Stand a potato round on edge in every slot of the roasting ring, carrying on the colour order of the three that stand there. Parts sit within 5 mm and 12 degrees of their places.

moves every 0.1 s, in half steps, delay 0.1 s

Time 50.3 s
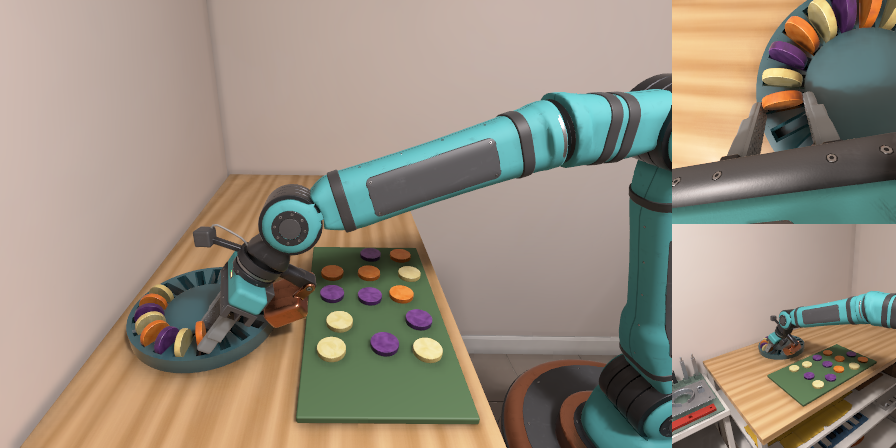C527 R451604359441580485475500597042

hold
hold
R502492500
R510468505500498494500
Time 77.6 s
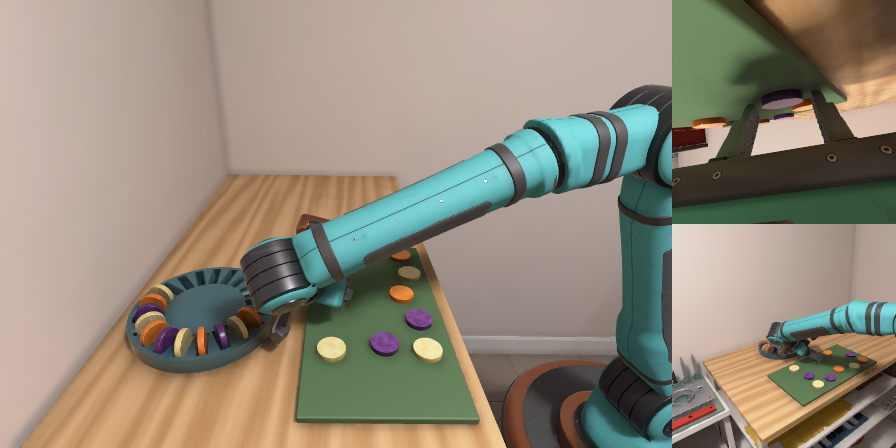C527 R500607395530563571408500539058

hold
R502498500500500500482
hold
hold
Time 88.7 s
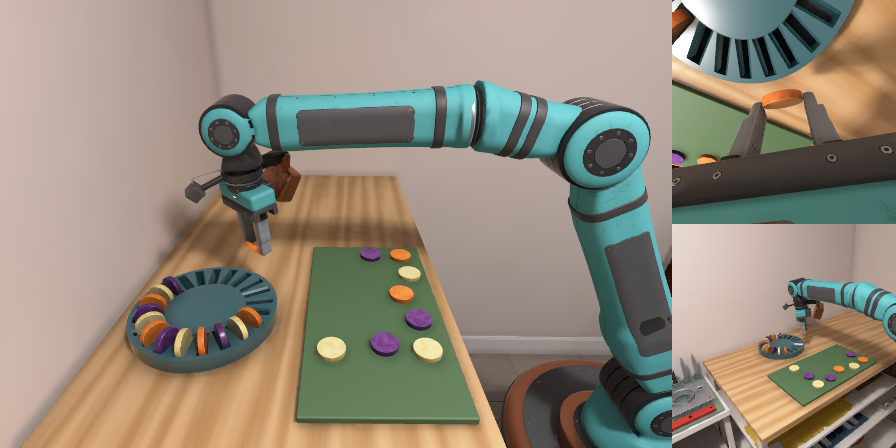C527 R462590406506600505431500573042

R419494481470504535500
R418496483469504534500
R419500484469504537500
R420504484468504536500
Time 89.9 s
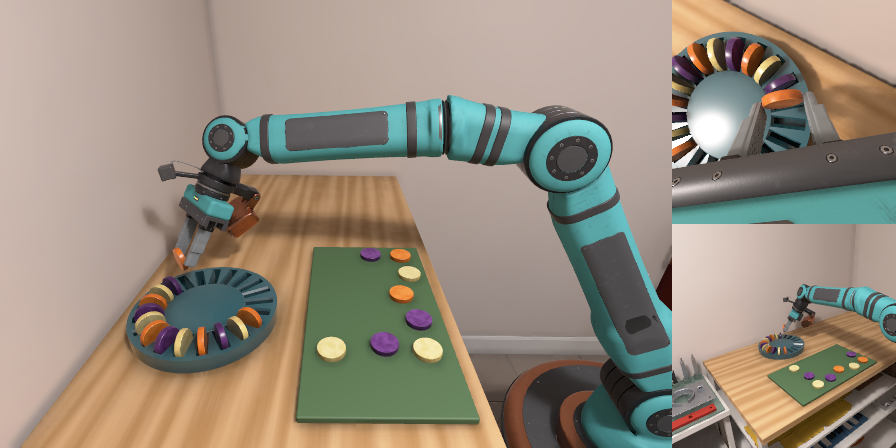C527 R430594399460585466435500576042

R501526498492502509500
R501548498487502518500
R503558499486502515500
R504544500
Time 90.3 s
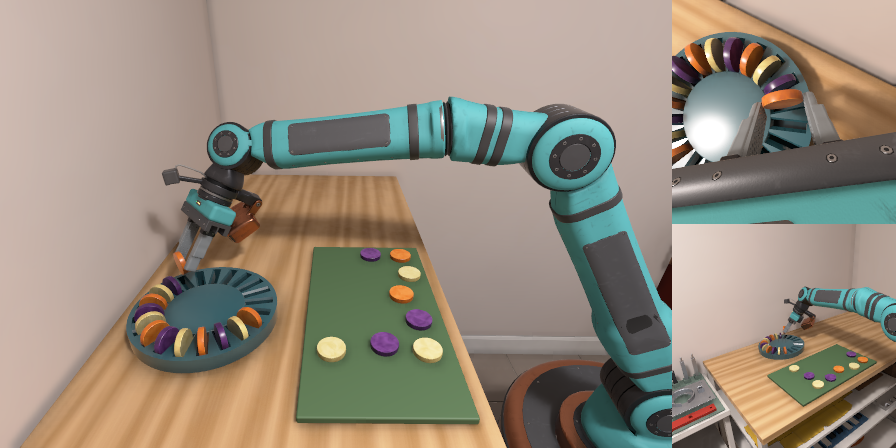C527 R430597399456582463435500576042

R503528499
R501514498500500500516
R501504498
hold
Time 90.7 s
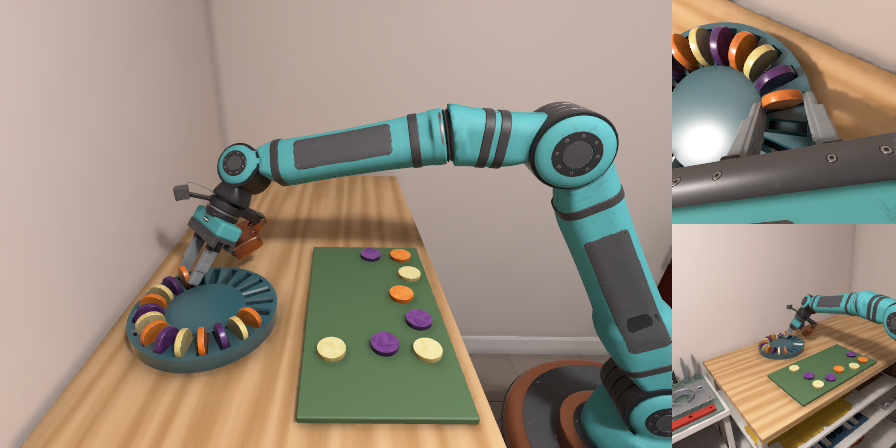C527 R430604399453579460436500577048

hold
R505492499
R518468501505500496500
R539442504510500490500
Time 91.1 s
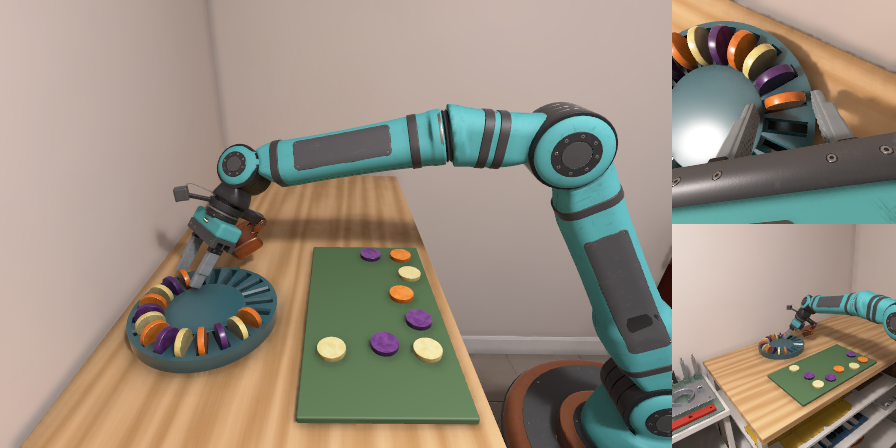C527 R430604399453579460436500577058

R572436507518500481500
R603450510524500470500
R621470512528502465500
R628480514530502462500
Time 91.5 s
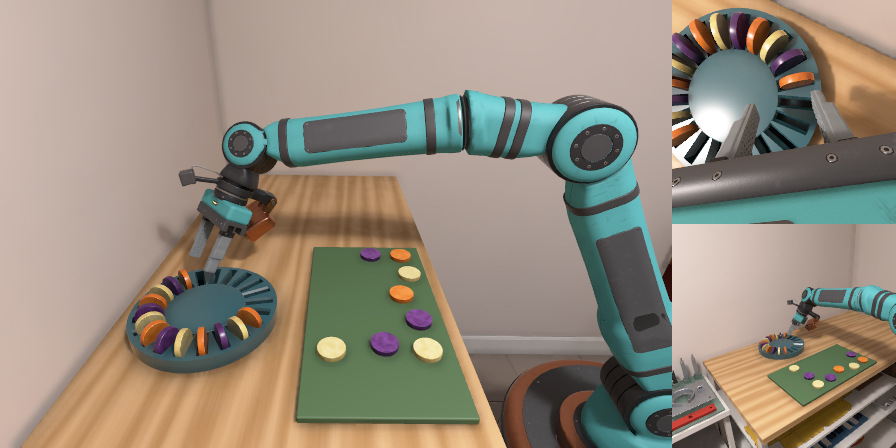C527 R440595400461586467436500576058

R631486515531500463500
R633490513533500462500
R634494514532500461500
R633496514532500462500
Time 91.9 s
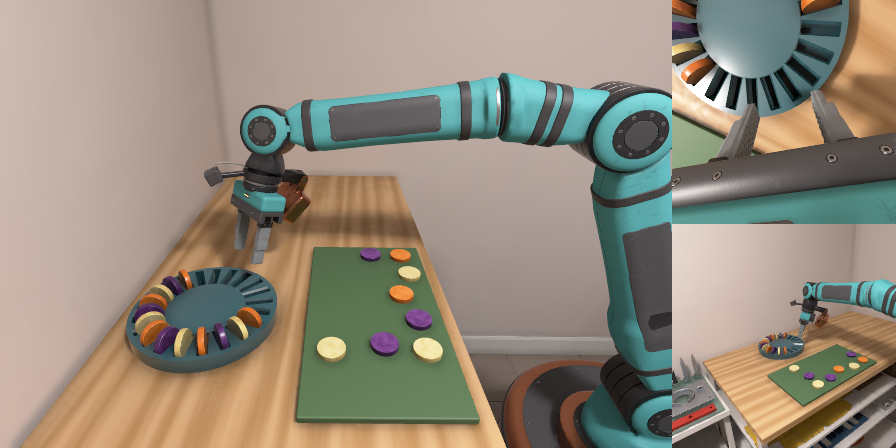C527 R462593403481597484436500577058

R632498516531500461500
R633500514532500462500
R632502514531502461500
R632504514532502462500
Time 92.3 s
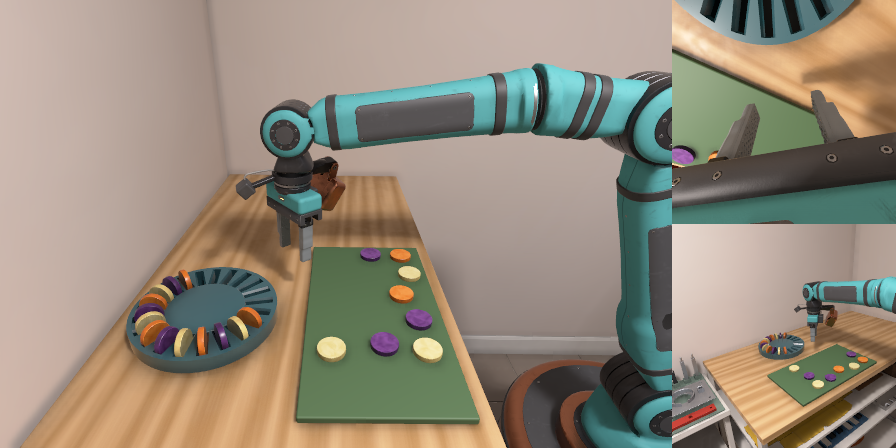C527 R484593406502600502436500577058

R631506514531502461500
R631508513530500460500
R631510513530500459500
R630512512530500460500
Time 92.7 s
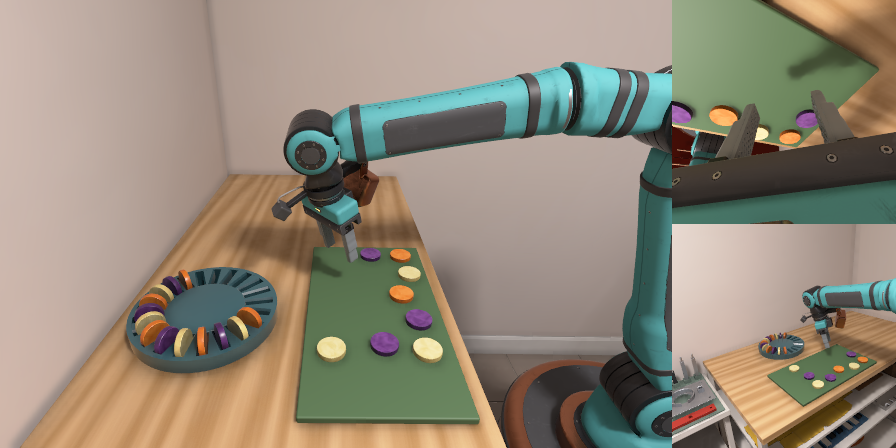C527 R506594408524595520437499578058

R630518512530500462500
R626522513531500463500
R609530511527500464500
R587536508523502469500
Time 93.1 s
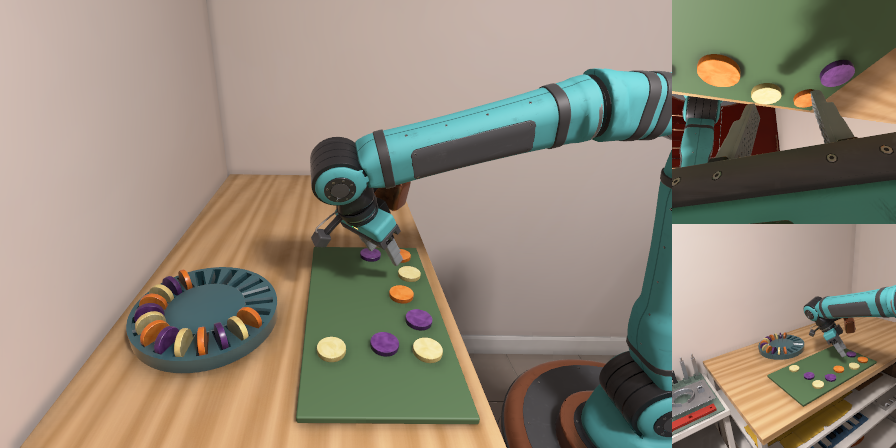C527 R528597411544582536437500578058

R555528505514502480500
R528516502
hold
hold
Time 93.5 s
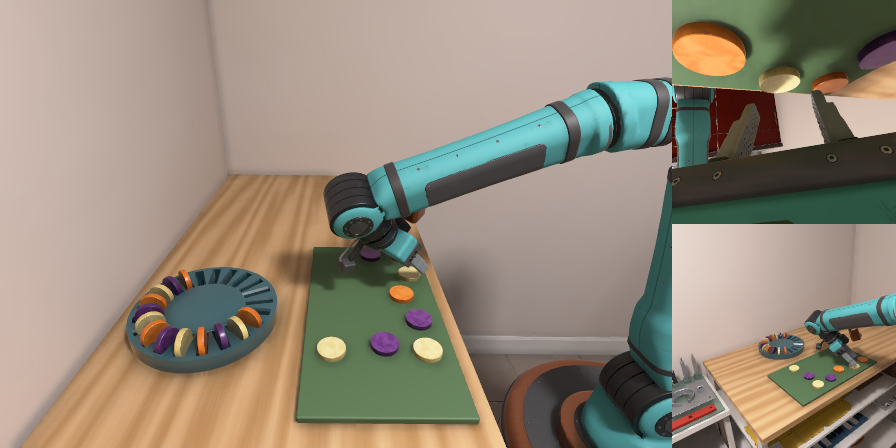C527 R539602412555571544438500578058

hold
R503516500508498491500
R503532500516498481500
R501536502514498483500
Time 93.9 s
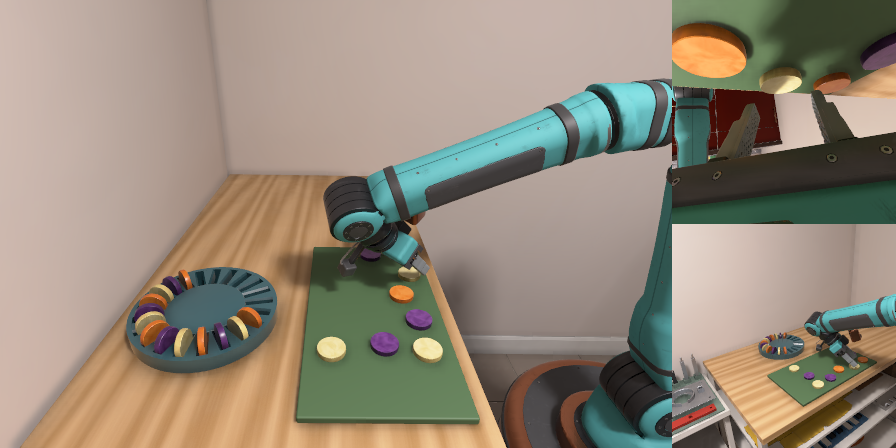C527 R540603412557569545437500578058

R501524502
hold
R503502500
hold
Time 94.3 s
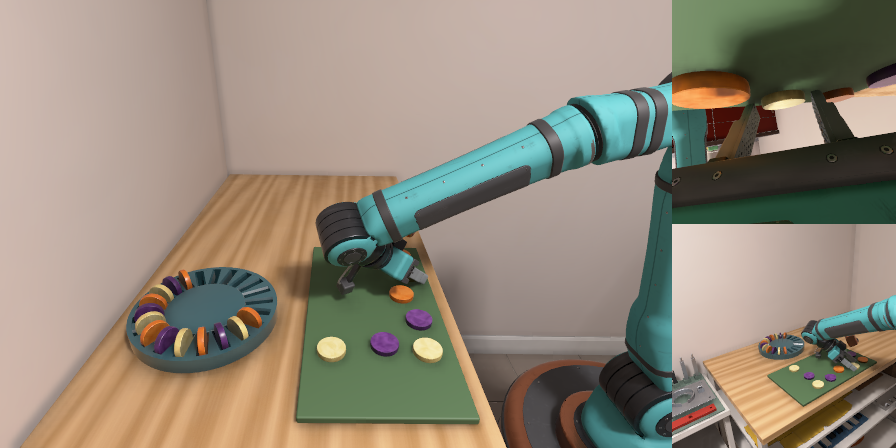C527 R540608412560563549437500578058

R500498500500500500482
hold
R503498500
hold
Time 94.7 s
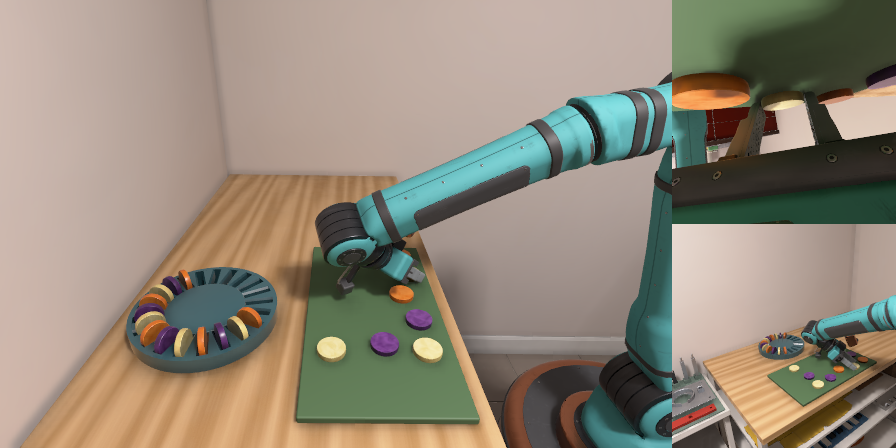C527 R540608412560563549437500578044

R492484499497502505500
R475458497490504513496
R448440495483506521500
R421440492477506529500
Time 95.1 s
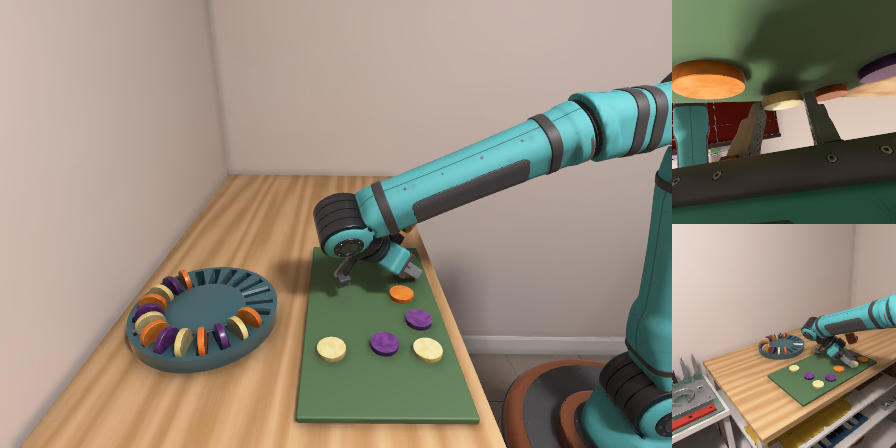C527 R537604412558567546438500578043

R400450490474508535500
R390462490474508537500
R387468490473508539500
R384474490474508539500
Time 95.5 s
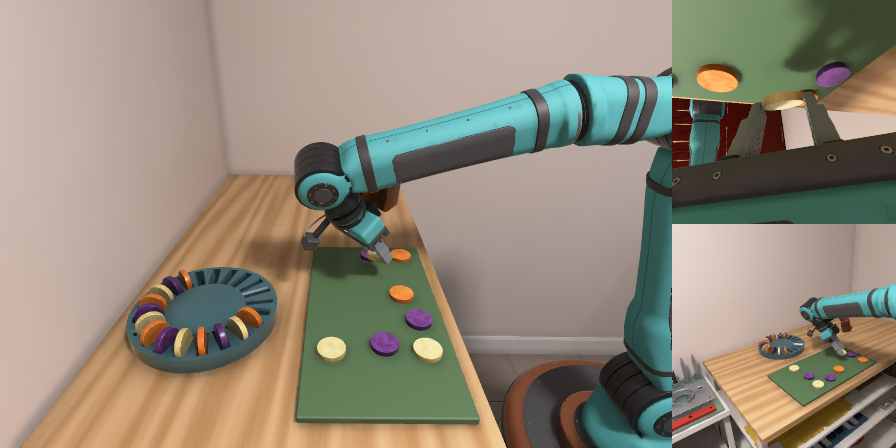C527 R520596410546583532442500581043

R382476489474508541500
R382480490474510541500
R381484488473510540500
R382486487475508541500
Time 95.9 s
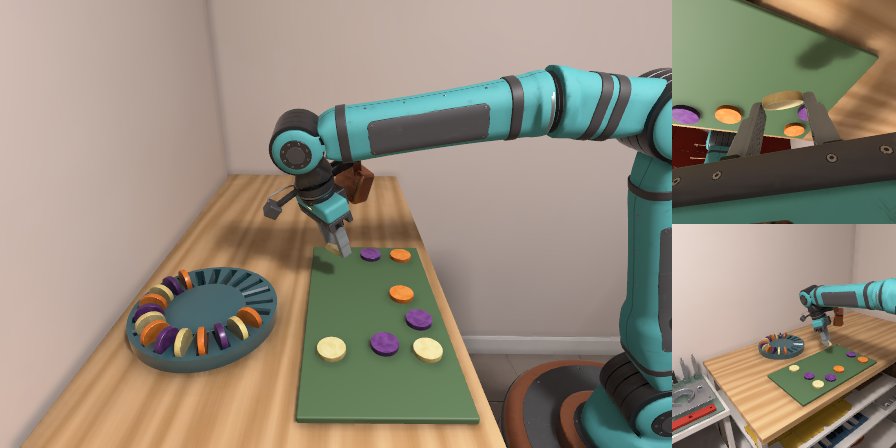C527 R500592408526595517446500584043

R381488489476508542500
R382488488476508542500
R381490489477510542500
R379494487477510542500
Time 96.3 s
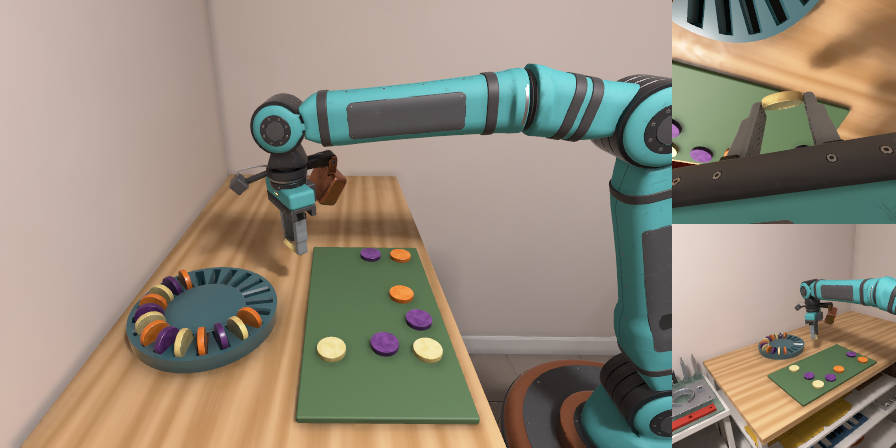C527 R479590406504600502450500587043

R381496488478510543500
R379498486478508543500
R380502487479508543500
R379506488481508544500
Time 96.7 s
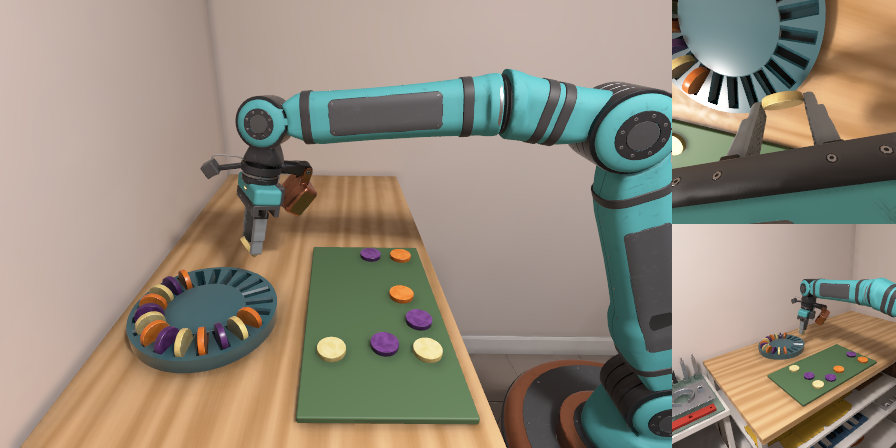C527 R458590404479597489455500589043

R388514489481510542500
R404524490483508541500
R430526493487508532500
R462516495492504519500
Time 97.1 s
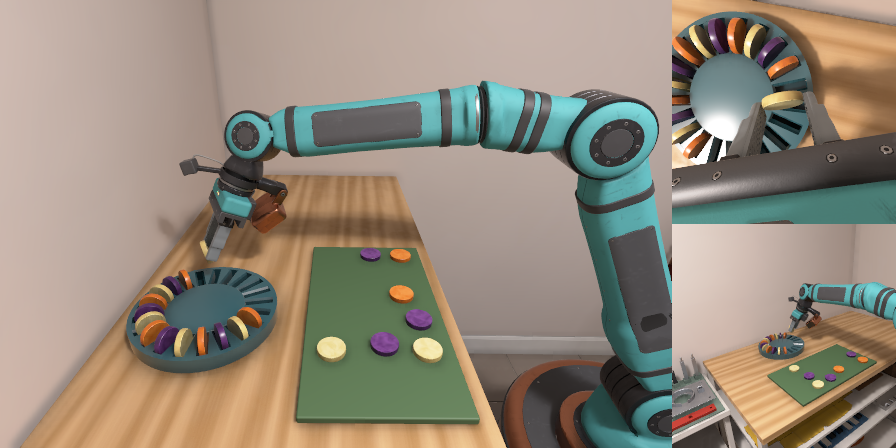C527 R439593403457588481459500591043

hold
R499500498
hold
hold
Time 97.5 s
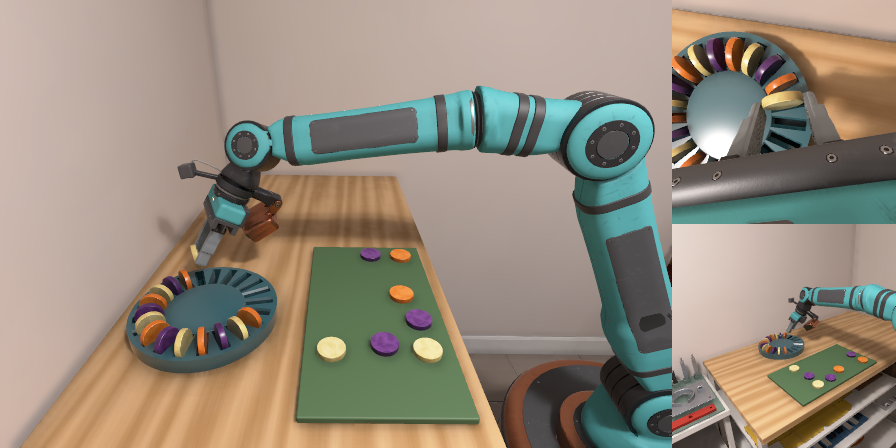C527 R436594402452585479461500592043

hold
hold
hold
R503498497
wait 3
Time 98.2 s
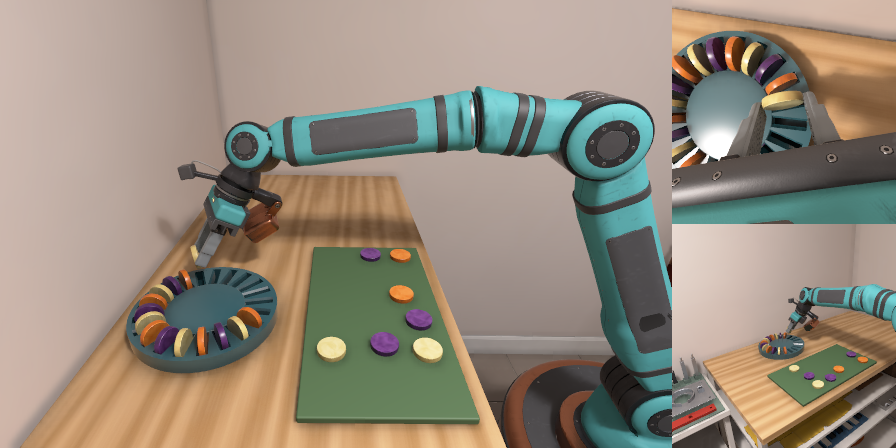C527 R436595402452585479461500592043

R500520500495500511500
R499542502493500519500
R501552504493502519500
R501540502
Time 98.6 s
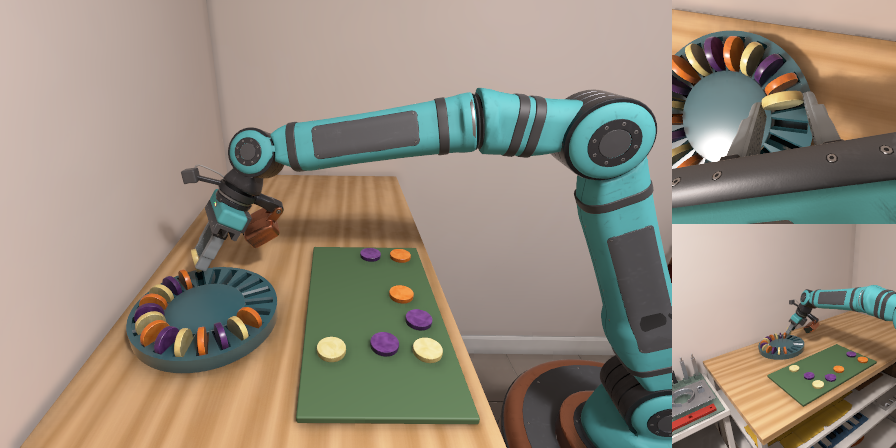C527 R436598402448582477460500592043

R502524499
R502512499500500500515
R502504498
hold
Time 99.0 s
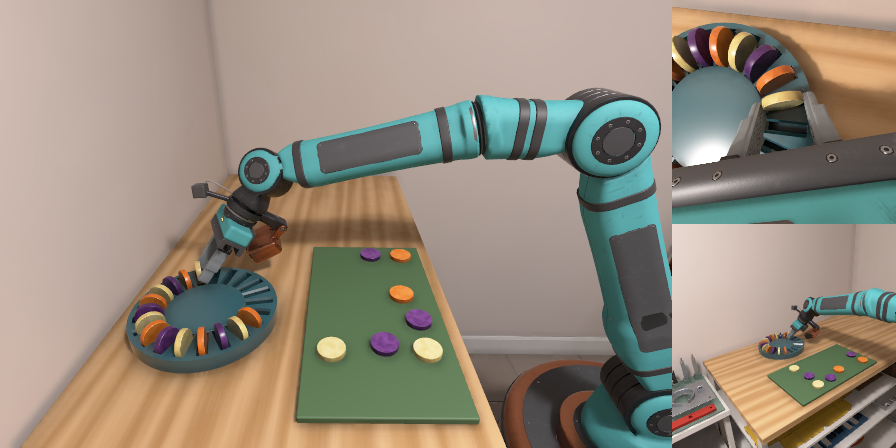C527 R436604403444579477461500592051

hold
R504492499
R514468501503498495500
R529442507505498487500
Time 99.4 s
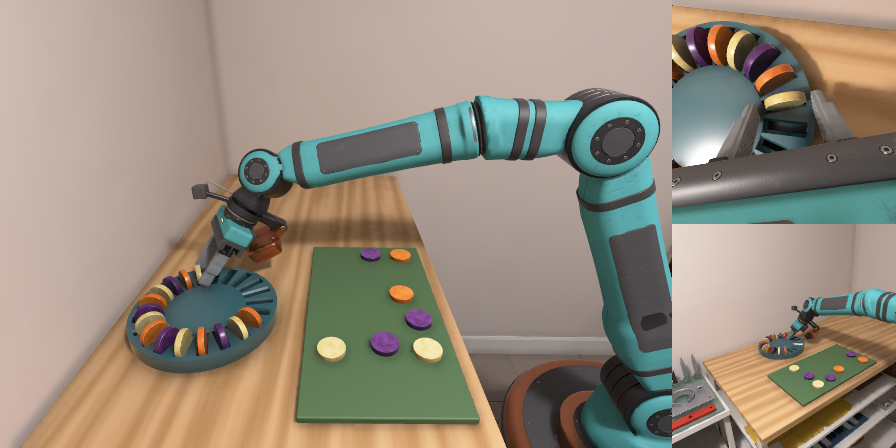C527 R436604403444579476461500592058

R556438517512496476500
R578452526514494466500
R593470531519494459500
R599478531521494456500
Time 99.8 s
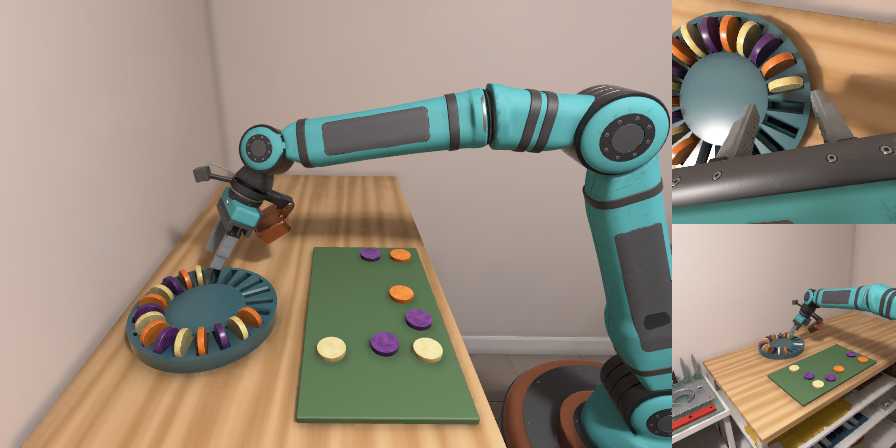C527 R443596405454586480459500591058

R603484533522494457500
R603490531521494457500
R603494532521492456500
R604496532522492457500
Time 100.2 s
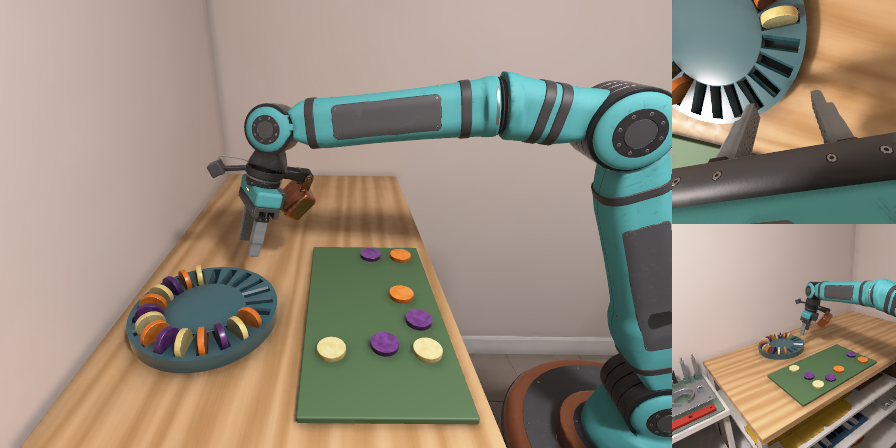C527 R460593411478597490456499590058

R604498533523494458500
R604500533523494458500
R602502533523494456500
R602504531524492456500
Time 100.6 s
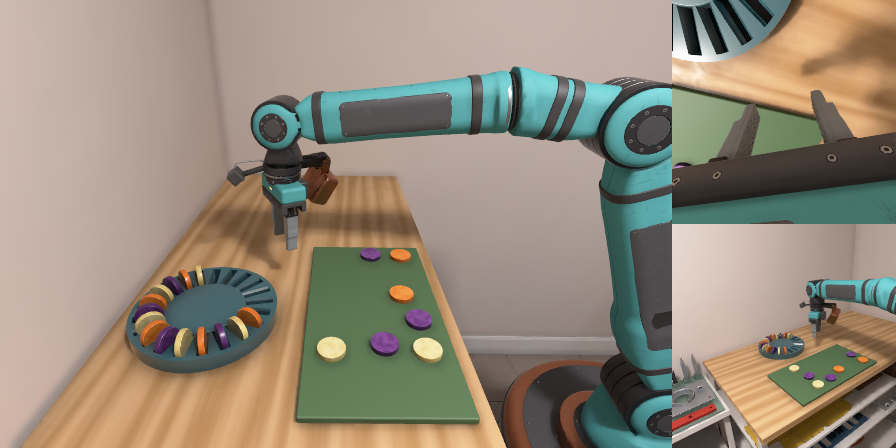C527 R478592416502600502452499588058

R603506531526492457500
R602508530524492458500
R602508531525494459500
R601512532525494459500
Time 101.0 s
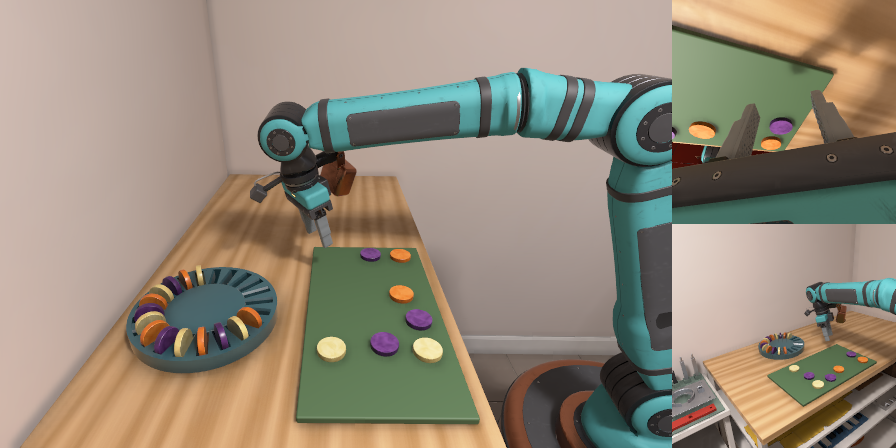C527 R495594422526595516448499586058

R600516531526494460500
R597522530526494459500
R590530527525494461500
R576536523524494465500
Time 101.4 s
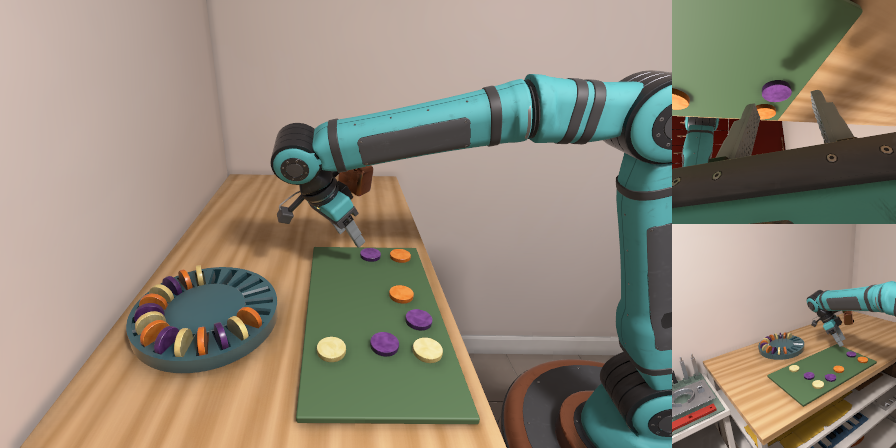C527 R511596427546583531445499584058

R550528514515496476500
R524516507
hold
hold
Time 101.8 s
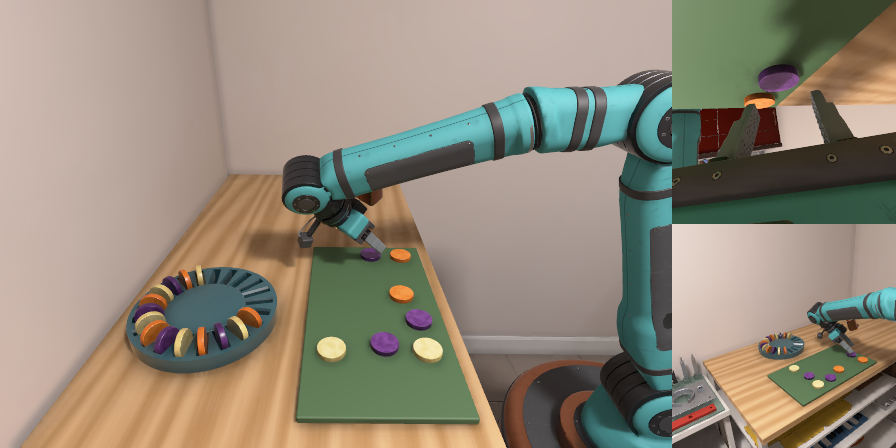C527 R521601431558571540443500582058

hold
R503518497507498490500
R503534497513498482500
R502538496513498482500
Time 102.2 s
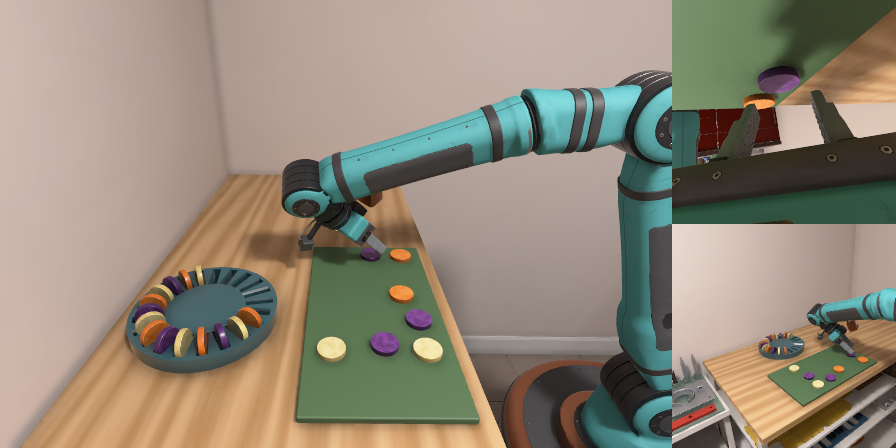C527 R521603431559569542443500582058

R501524499
R503508500
hold
hold
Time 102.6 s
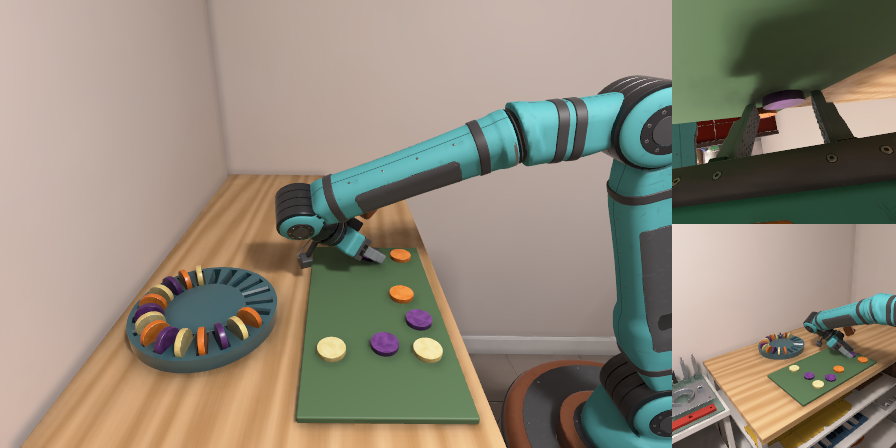C527 R521607430563563545442500582058

R501500499500502500482
R501498499
hold
hold
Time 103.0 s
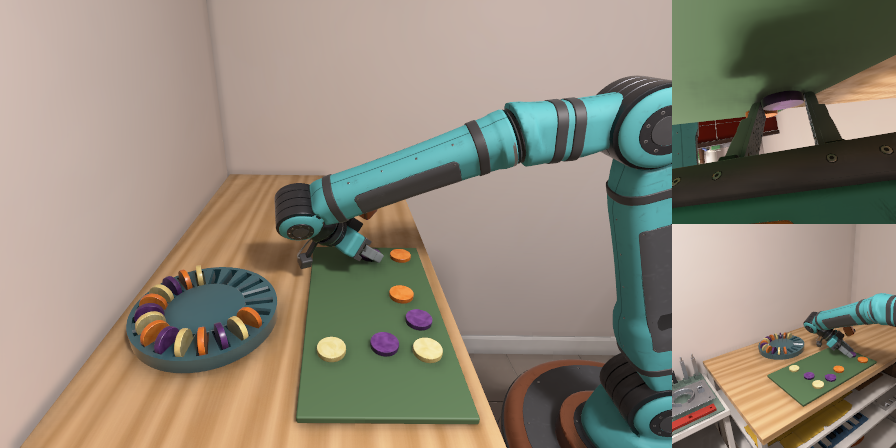C527 R521608430564563544443500582044

R494484497497502506500
R482458492491504514496
R464440487485510525500
R445440480479512533500
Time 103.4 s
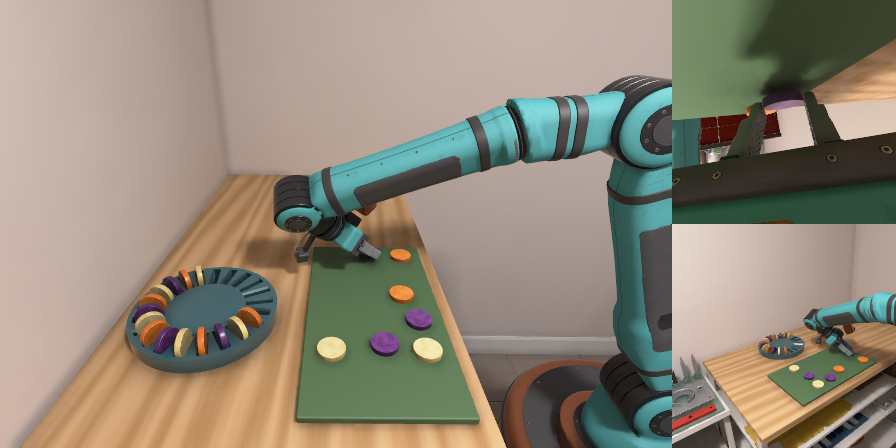C527 R519604430562567542444500583043

R429452474477514537500
R420462471477516539500
R417468470478516540500
R416472470479516542500
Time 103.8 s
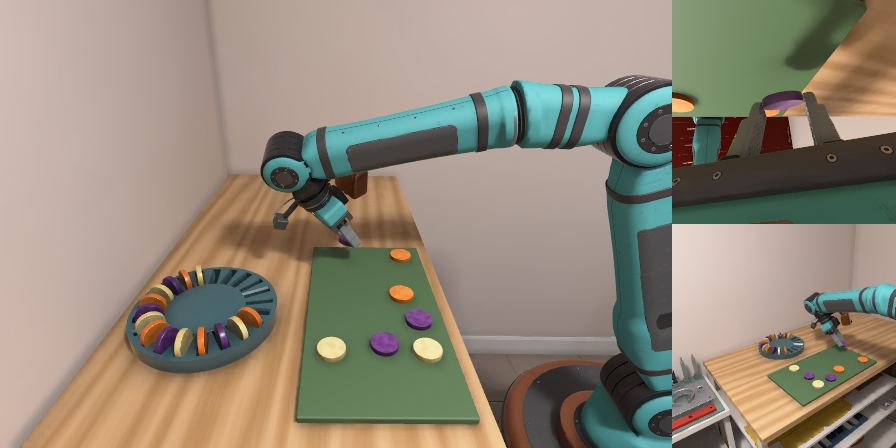C527 R507596426548583527452500588043

R414476468479516542500
R412480469481516542500
R411482468481516542500
R412484468482514543500
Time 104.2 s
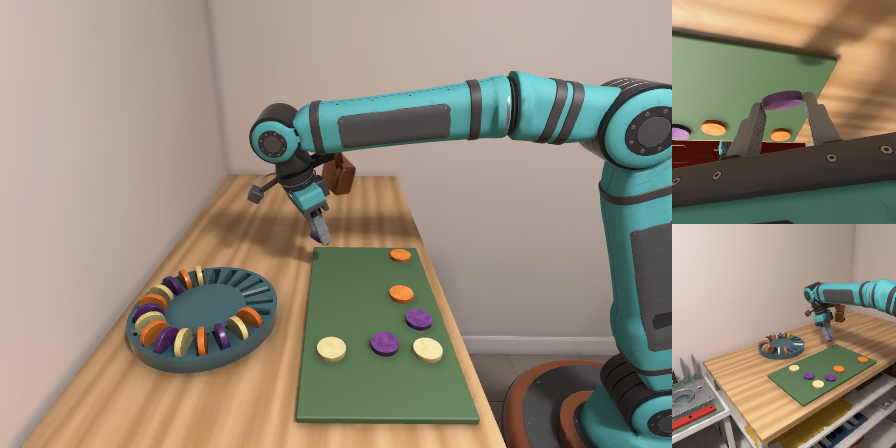C527 R492592420529595513460500592043

R413486468484514544500
R411488468486516544500
R412490467486516544500
R410492467485516546500
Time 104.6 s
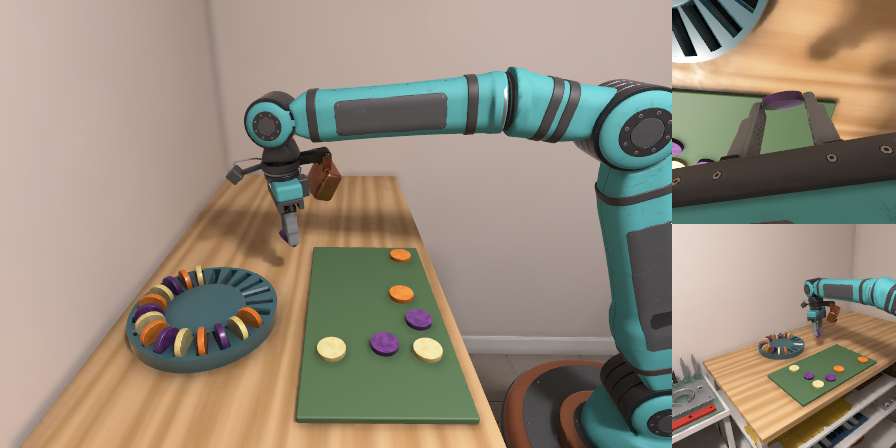C527 R476590415505600502469499595043

R410494467487516546500
R410496467489516547500
R411500468490516545500
R410504468492516545500
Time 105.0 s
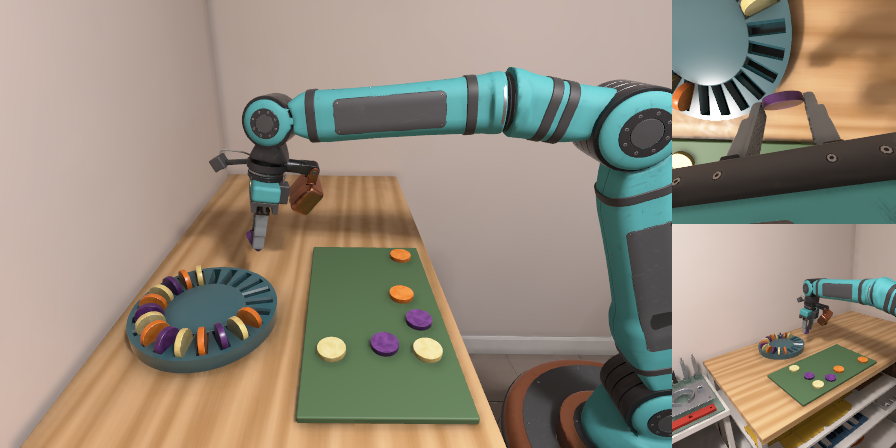C527 R460590410478598496478500598043

R413512470492516545500
R420524470494514546500
R441526477494512538500
R468518486
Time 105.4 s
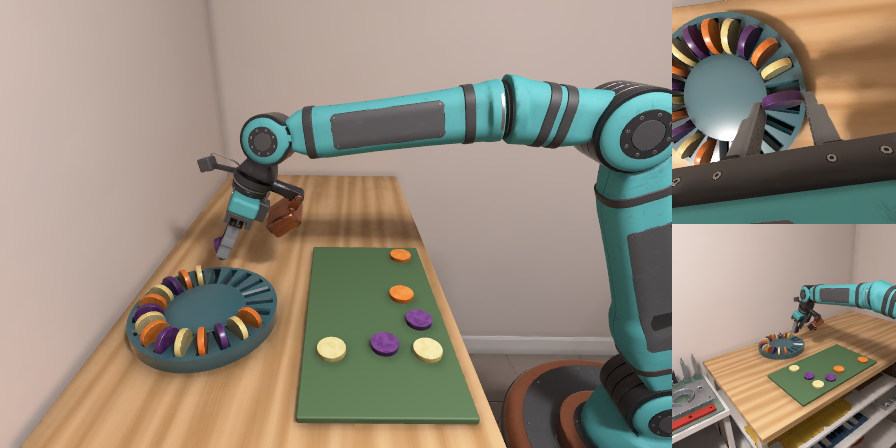C527 R446592405454588494487500599043

hold
hold
R502500500
hold
